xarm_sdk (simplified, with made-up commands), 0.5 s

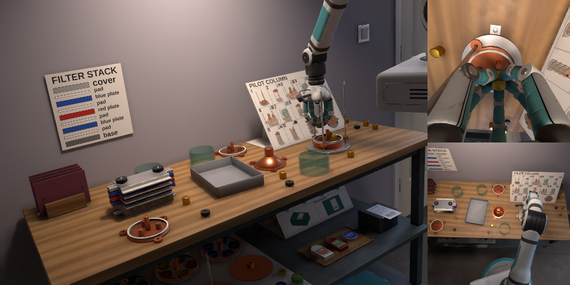R 568 -324 107, -1 -2 -100, 42 -91 2, 16, tips 0 -16 145, 15 -5 144, 10 13 145, -9 13 144, -15 -5 145. Base. Camera -131 1045 515, 65 -71 -28, -76 -64 -12
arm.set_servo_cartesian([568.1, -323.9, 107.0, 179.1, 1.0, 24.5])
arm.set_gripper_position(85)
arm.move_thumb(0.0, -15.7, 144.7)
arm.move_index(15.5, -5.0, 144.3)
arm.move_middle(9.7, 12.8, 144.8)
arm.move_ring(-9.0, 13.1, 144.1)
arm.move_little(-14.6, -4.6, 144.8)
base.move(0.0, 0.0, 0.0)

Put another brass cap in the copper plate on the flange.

arm.set_servo_cartesian([567.4, -324.4, 58.7, 178.9, 0.9, 24.5])
arm.set_gripper_position(6)
arm.move_thumb(0.0, 4.3, 131.7)
arm.move_index(-10.5, 4.0, 125.3)
arm.move_middle(-8.1, -10.8, 124.3)
arm.move_ring(3.9, -8.0, 128.1)
arm.move_little(14.4, 2.4, 123.8)
